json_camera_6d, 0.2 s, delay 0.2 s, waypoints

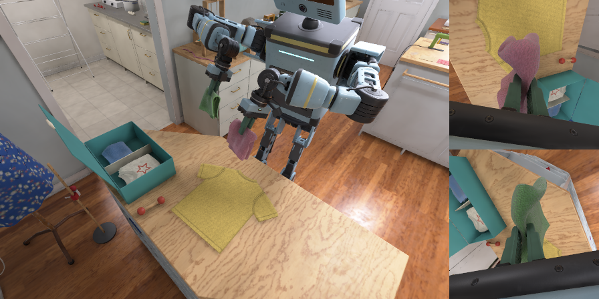R -60 -266 1041, -37 79 49, 79 -1 61, 10. L 72 -70 842, -37 79 49, -79 0 -61, 10. Base. Camera 818, 0 -71 -70
{"right": {"position": [-0.060, -0.266, 1.041], "rotation": [-0.487, -0.618, 0.618, 0.790, -0.009, 0.613], "gripper": 0.010}, "left": {"position": [0.072, -0.070, 0.842], "rotation": [0.482, 0.613, -0.626, -0.793, 0.002, -0.609], "gripper": 0.010}, "base": [0.000, 0.000, 0.000]}

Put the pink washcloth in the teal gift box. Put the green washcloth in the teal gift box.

{"right": {"position": [-0.060, -0.266, 1.041], "rotation": [-0.486, -0.617, 0.618, 0.791, -0.010, 0.612], "gripper": 0.008}, "left": {"position": [0.071, -0.070, 0.842], "rotation": [0.482, 0.613, -0.626, -0.794, 0.003, -0.608], "gripper": 0.008}, "base": [0.001, -0.034, 0.006]}
